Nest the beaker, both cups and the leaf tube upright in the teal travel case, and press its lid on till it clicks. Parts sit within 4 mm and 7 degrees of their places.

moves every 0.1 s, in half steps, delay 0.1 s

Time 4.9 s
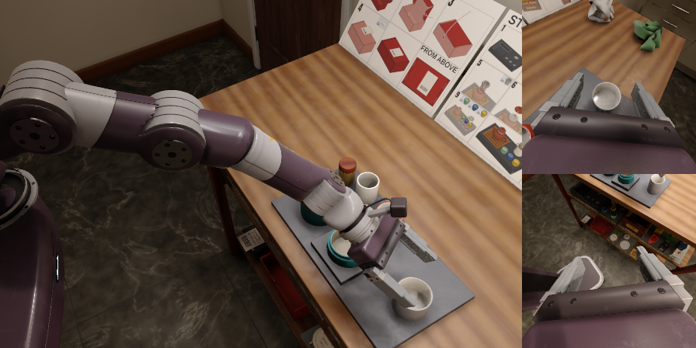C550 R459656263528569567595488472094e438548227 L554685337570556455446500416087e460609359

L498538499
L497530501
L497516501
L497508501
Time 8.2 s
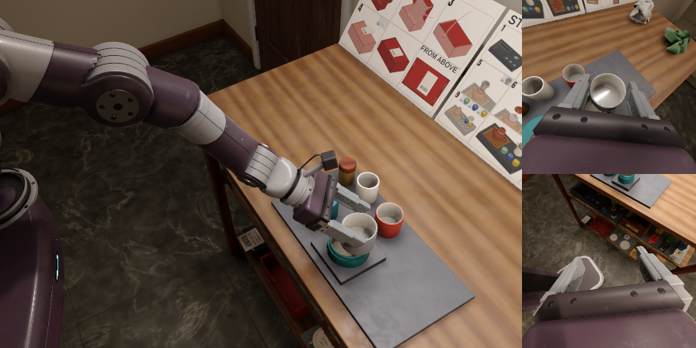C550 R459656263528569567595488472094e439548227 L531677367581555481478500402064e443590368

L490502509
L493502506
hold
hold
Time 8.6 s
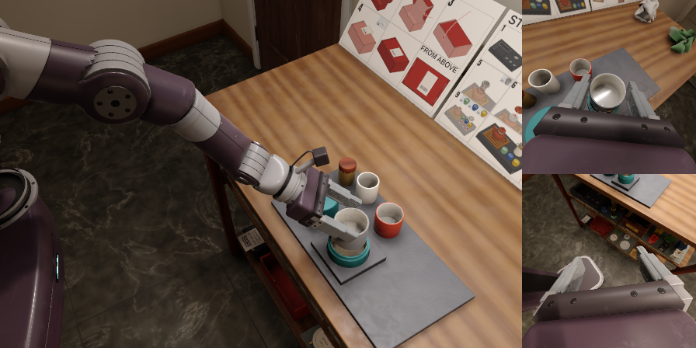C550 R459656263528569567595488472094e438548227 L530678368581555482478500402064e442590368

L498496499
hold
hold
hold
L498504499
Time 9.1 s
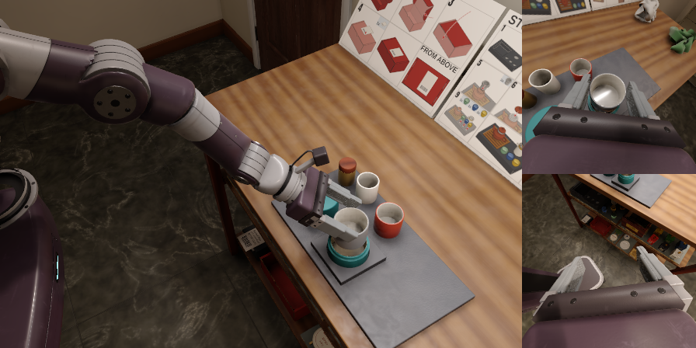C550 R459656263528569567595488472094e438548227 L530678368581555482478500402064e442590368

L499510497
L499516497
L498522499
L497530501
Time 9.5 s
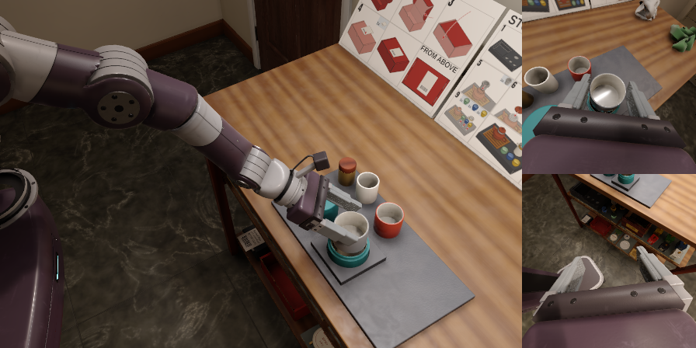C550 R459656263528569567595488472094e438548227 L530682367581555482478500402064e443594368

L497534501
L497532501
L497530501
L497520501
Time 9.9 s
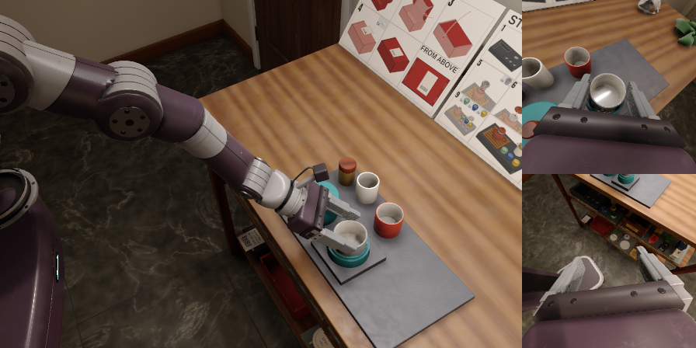C550 R459656263528569567595488472094e438548227 L530690368581555482478500402064e444600369

L497510501
L498504499
L496502499500498500514
hold
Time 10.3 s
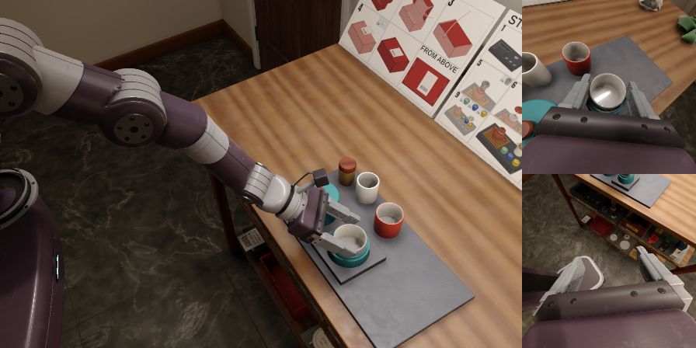C550 R459656263528569567595488472094e438548227 L530691368581555482479500402071e444602368

L497498501
hold
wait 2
L497488501
L501476503
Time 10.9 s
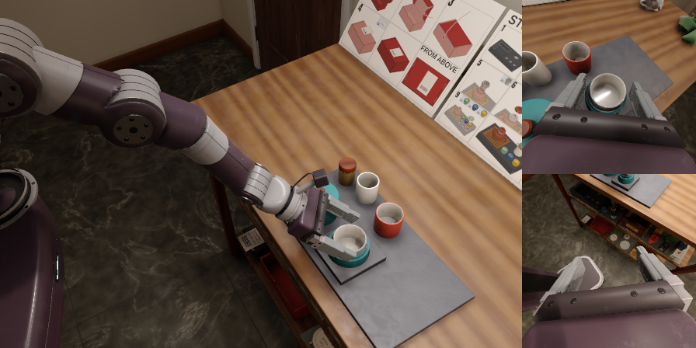C550 R459656263528569567595488472094e438548227 L530690368581555482479500402078e444601368

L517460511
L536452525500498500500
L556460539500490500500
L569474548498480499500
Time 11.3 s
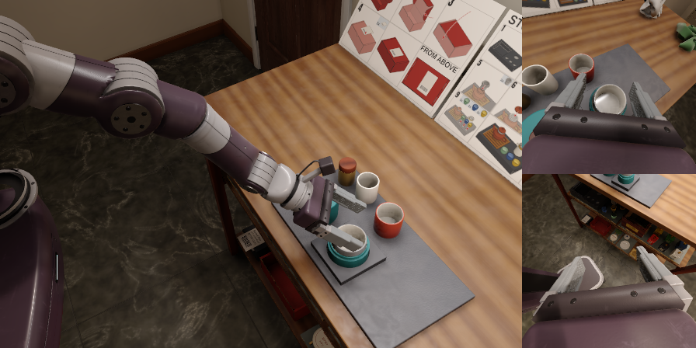C550 R459656263528569567595488472094e439548227 L538682372582555485482500402078e447597370

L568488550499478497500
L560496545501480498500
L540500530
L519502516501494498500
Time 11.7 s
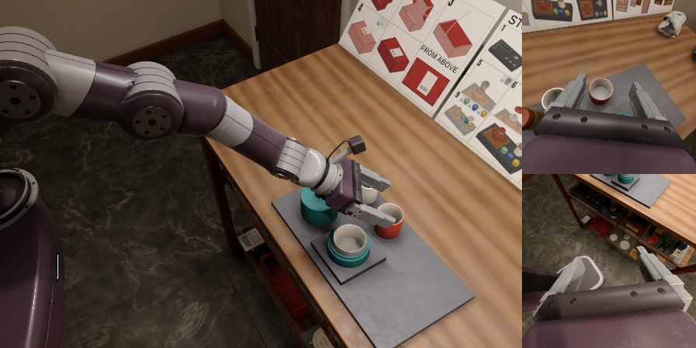C550 R459656263528569567595488472094e438548227 L551681381583555495494499400078e452603371

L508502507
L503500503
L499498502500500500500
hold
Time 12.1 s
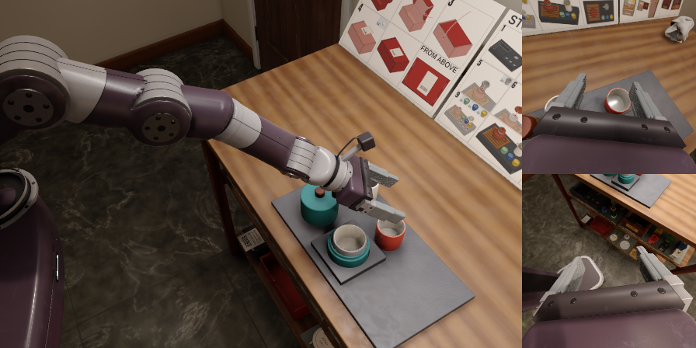C550 R459656263528569567595488472094e438548227 L552682382584554496496499400078e453605371

hold
L498498499
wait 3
L497498490500504500500
L497500480500506500500
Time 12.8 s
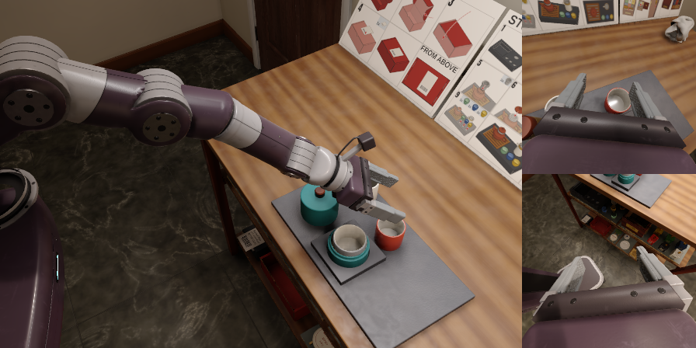C550 R459656263528569567595488472094e438548227 L552682381584555495494499400078e453604371

L496506466500510500500
L496516462500512500500
L495528474500510500500
L496536488
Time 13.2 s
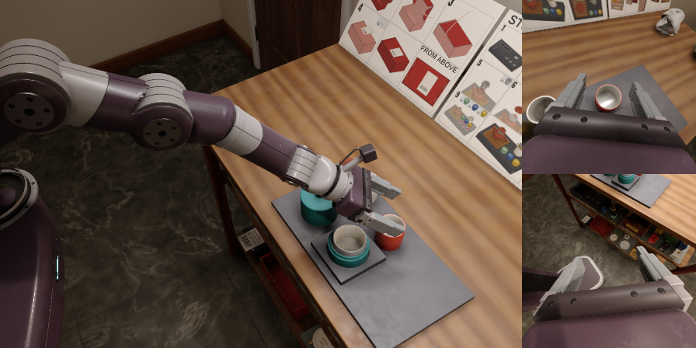C550 R459656263528569567595488472094e438548227 L552686374583555489487499401078e454607370

L497532497
L497522501
L497510501
hold
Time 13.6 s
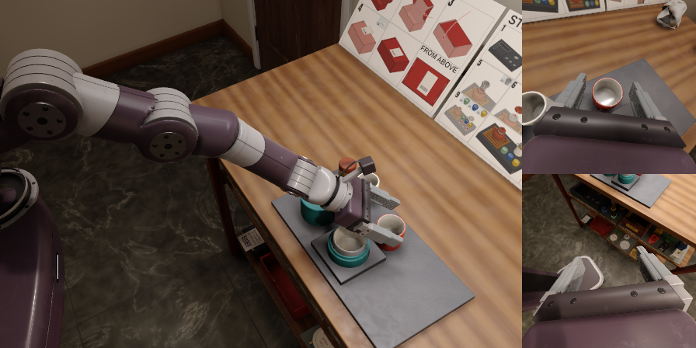C550 R459656263528569567595488472094e438548227 L552691374583555488487499401078e454612370

hold
hold
L497500501500500500470
hold
hold
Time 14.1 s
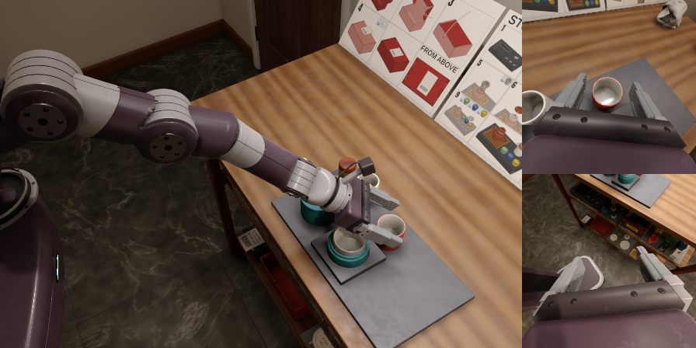C550 R459656263528569567595488472094e438548227 L552692374583555488487499401056e454612370

hold
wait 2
L497486501
L496470500
L490444498
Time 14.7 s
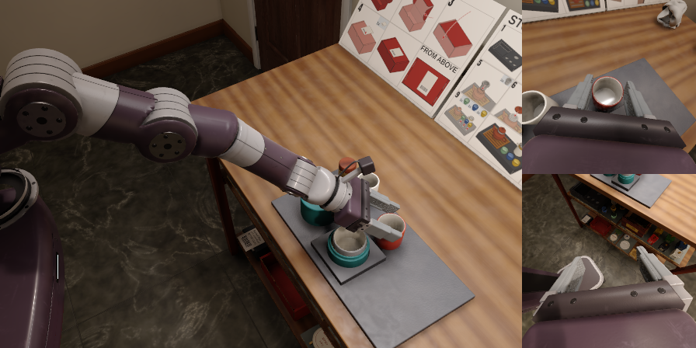C550 R459656263528569567595488472094e438548227 L552689374583555488487499401056e454610369

L481424495
L458422486500504500500
Re501500503 L436432477500508500500e469410497
Re499500504 L424458475500512500500e466428500
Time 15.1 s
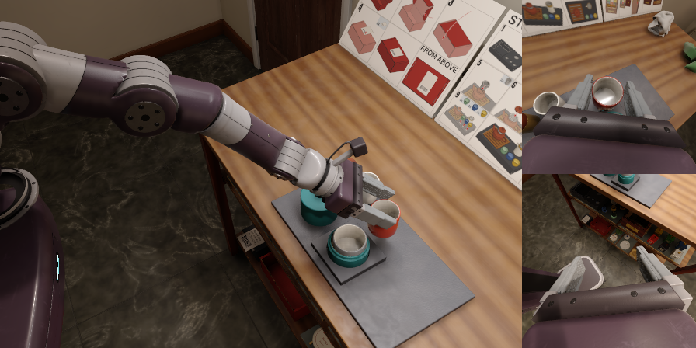C550 R459656263528568567595489472094e438548227 L543674372583555487485500401056e448592368

L423484477499514502500
L443500482
L468504490
L484504496
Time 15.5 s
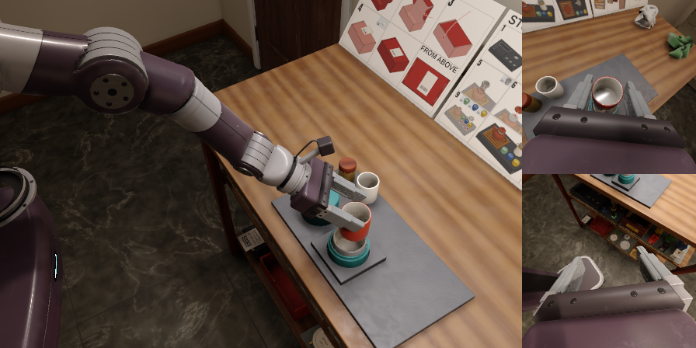C550 R459656263528569567595488472094e438548227 L531672368581555482479499402056e443586368

L492500499
hold
hold
hold
hold
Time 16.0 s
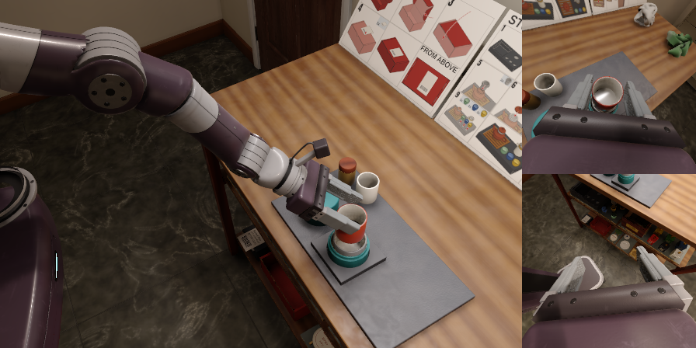C550 R459656263528569567595488472094e438548227 L530673368581555482479499402056e442585368

hold
L498504499
L499512497
L499522497
L500528500
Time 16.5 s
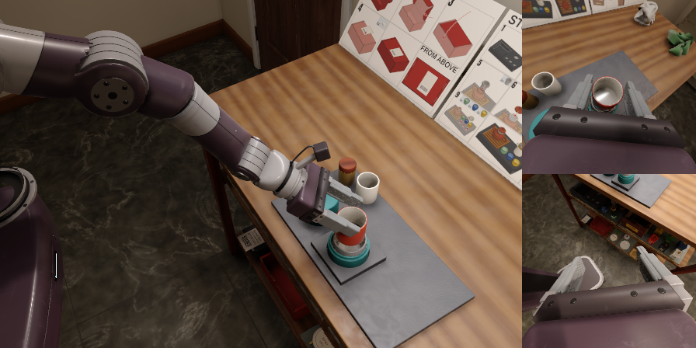C550 R459656263528569567595488472094e438548227 L531676368581555482479499402056e443588368

L497534501
L497536501
L497536501
L497534501
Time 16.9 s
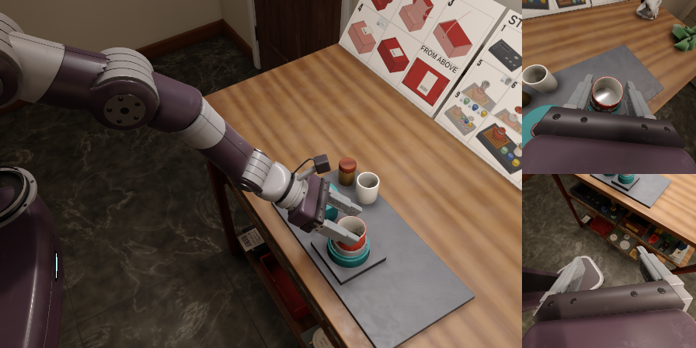C550 R459656263528569567595488472094e438548227 L531684368581555482479499402056e445595369

L496526500
L496514500
L497506501
L498502499500502500514
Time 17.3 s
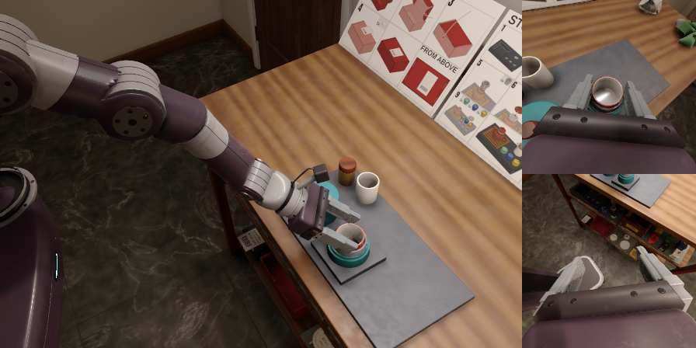C550 R459656263528569567595488472094e438548227 L531688368581555482479499402056e445599369

L498500499
hold
hold
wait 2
L499488504
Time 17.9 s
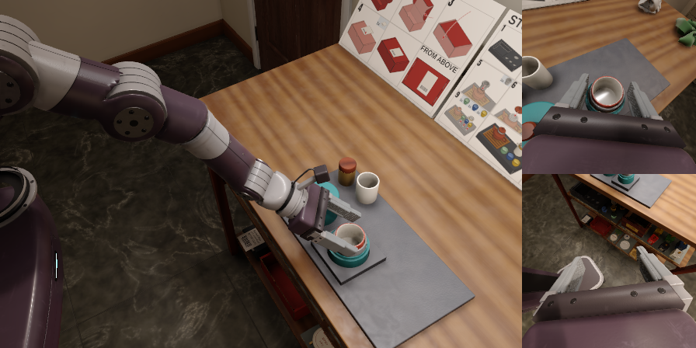C550 R459656263528569567595488472094e438548227 L531689368581555481478499402070e445599369

L501478509
L509468527
L516462547500498500500
L524468570500494504500
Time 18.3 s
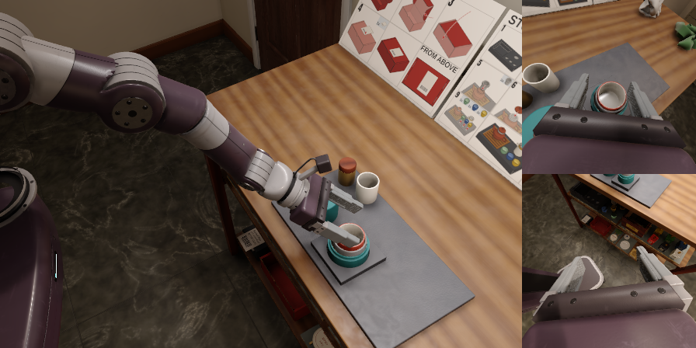C550 R459656263528569567595488472094e438548227 L533683373581555482479500402070e445595372

L530480583501492509500
L533490592501492509500
L533494592503492510500
L529500584503492510500
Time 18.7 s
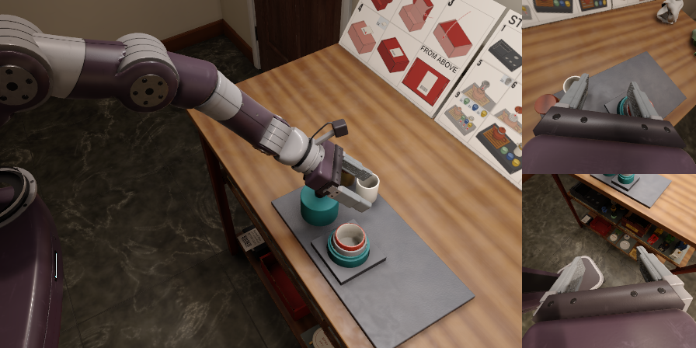C550 R459656263528569567595488472094e438548227 L542680394578562487484499401070e450595381

L524502571502492507500
L515502549
L507502526
L502502511
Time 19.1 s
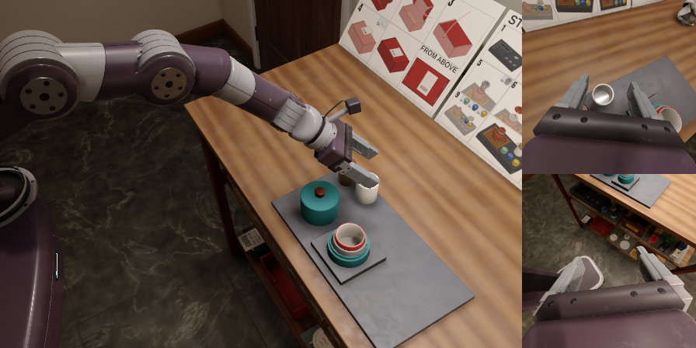C550 R459656263528569567595488472094e438548227 L545681403576564489487499401070e453599387

L502500505
hold
hold
hold
hold
